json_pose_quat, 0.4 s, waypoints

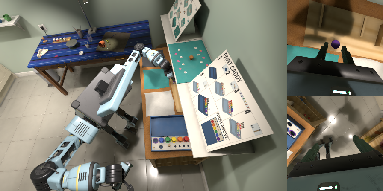R 469 -334 233, 0 0 -100, 0 -100 0, 110. L 403 536 89, 33 25 -91, 54 -84 -3, 43. Base. Camera 672 -261 1127, -35 41 -84, 87 48 -12
{"right": {"position": [0.469, -0.334, 0.233], "rotation": [0.000, 1.000, 0.000, 0.000], "gripper": 0.110}, "left": {"position": [0.403, 0.536, 0.089], "rotation": [0.074, -0.939, -0.271, -0.199], "gripper": 0.043}, "base": [0.000, 0.000, 0.000]}

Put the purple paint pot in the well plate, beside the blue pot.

{"left": {"position": [0.413, 0.541, 0.067], "rotation": [0.069, -0.939, -0.272, -0.198]}}
